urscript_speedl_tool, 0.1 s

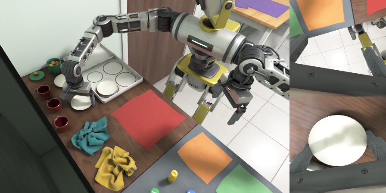R -266 733 576, 0 100 0, -99 0 12, 101. L 306 528 408, 0 100 0, -21 0 98, 110. Base. Camera 750, 4 76 65, 100 -5 0

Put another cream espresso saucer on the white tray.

speedl(in_tool([-0.002, 0.000, -0.059, 0.00, 0.00, 0.00]), a=5) # right
rq_move(31) # right
speedl(in_tool([0.000, 0.000, 0.000, 0.00, 0.00, 0.00]), a=5) # left
rq_move(0) # left
set_base([0.000, 0.000, 0.00])
